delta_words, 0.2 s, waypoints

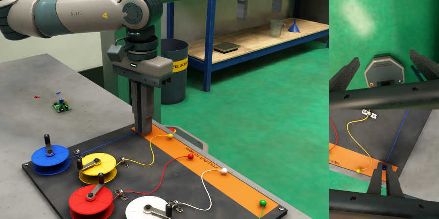R -46 410 717, 0 100 0, -77 0 63, 10. L 242 202 950, 0 100 0, -78 0 -62, 128. Camera 426, 0 46 89, 100 0 0

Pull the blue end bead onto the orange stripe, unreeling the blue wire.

R right 0 tipaway 1 tipright 1 close 10 L right 0 tipaway 0
